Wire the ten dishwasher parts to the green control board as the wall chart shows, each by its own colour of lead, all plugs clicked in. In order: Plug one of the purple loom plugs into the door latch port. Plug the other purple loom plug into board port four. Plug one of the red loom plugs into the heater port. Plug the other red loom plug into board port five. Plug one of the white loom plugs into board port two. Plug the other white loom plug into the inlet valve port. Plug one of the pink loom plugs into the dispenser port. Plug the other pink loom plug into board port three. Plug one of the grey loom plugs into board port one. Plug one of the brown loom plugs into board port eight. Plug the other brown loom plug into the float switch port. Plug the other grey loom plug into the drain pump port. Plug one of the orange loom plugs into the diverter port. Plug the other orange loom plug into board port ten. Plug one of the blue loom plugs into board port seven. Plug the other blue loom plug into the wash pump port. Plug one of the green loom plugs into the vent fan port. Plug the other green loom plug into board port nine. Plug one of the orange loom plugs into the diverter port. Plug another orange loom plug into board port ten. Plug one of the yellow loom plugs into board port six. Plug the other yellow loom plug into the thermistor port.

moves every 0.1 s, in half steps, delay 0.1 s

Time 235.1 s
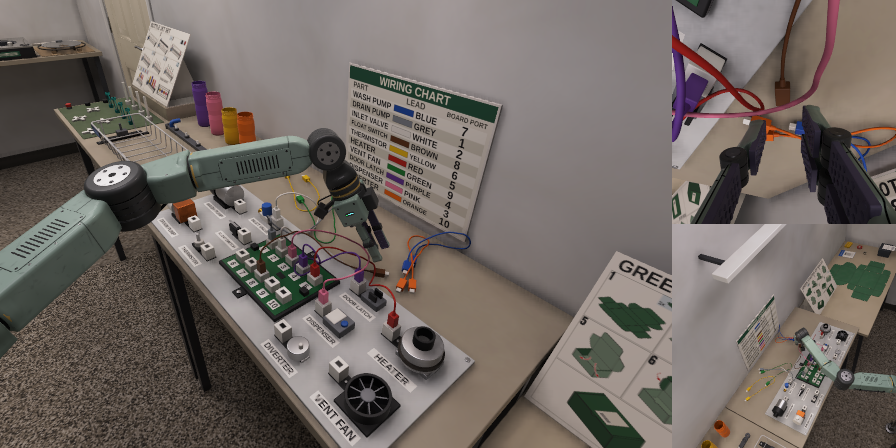C535 R518633416545589491520499598030e405592396

hold
hold
hold
R501532498498498499500
R501564496498496499500
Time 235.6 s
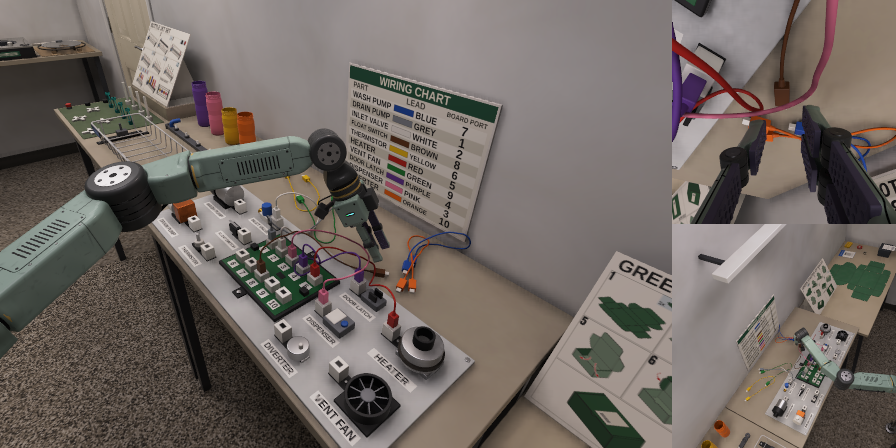C535 R519634416545589491520499598030e405592396

R500570497
R501544498
R500520500
hold
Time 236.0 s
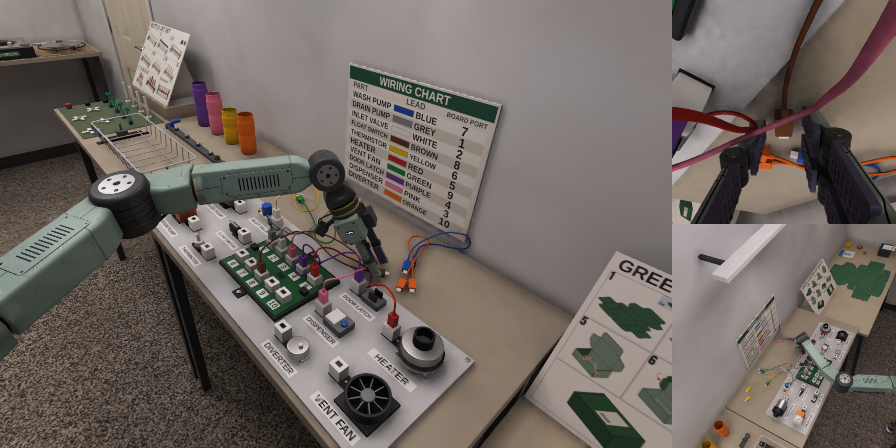C535 R519645415546588491518500598030e403597398

hold
R500504500500500500470
hold
hold
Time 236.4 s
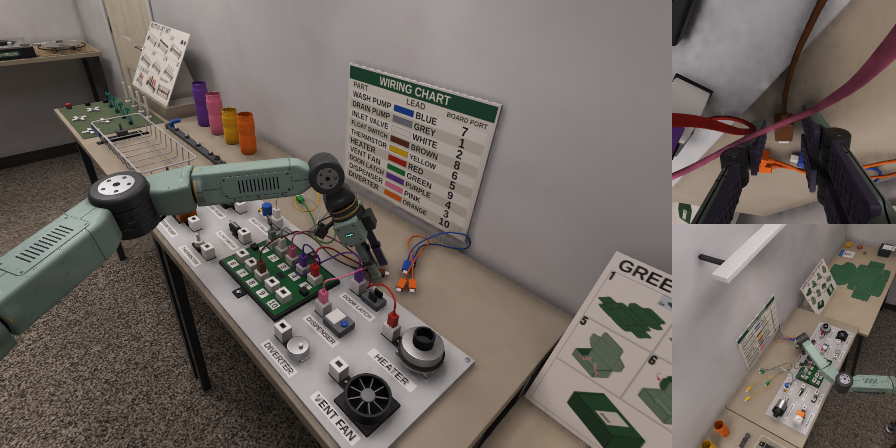C535 R519645415546588492518499598025e403597398

hold
R500504497497500500500
hold
R500496500499500502500
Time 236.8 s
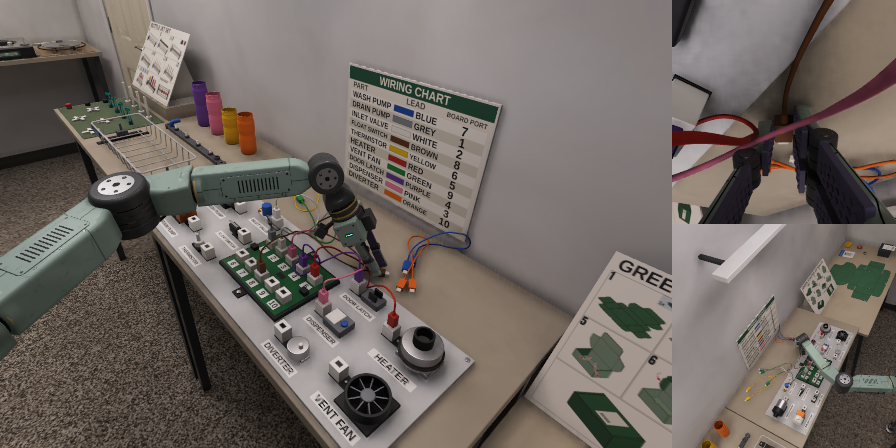C535 R519645415547588492518500598015e403597398

R503464500501500514500
R506432500503500524500
R504438495504500520500
hold
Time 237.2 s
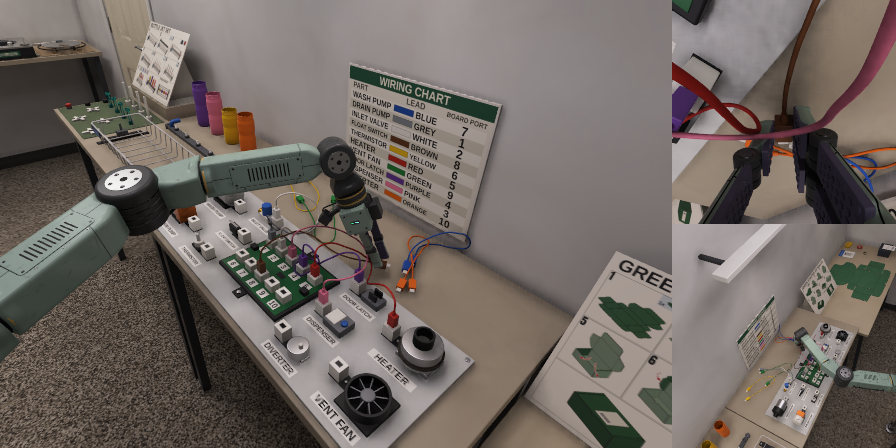C535 R519636415536593493518501598015e412590393

hold
hold
hold
R500498500515536498500
